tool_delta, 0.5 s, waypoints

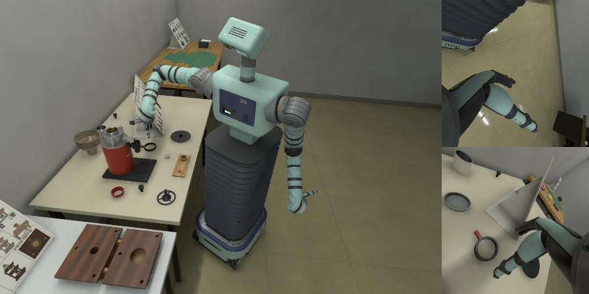R -371 781 1110, 1 100 -1, -20 1 98, 81, tips 13 -9 104, 18 88 105, 3 88 105. L 550 981 868, 89 -7 46, 22 -82 -54, 81, tips 13 10 103, 18 -89 104, 3 -90 105. Base. Camera 1633, 3 62 79, 100 -5 0

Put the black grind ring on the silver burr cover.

R509524583499500438500t500499500i500500500m500500500 L500500500 B500500500
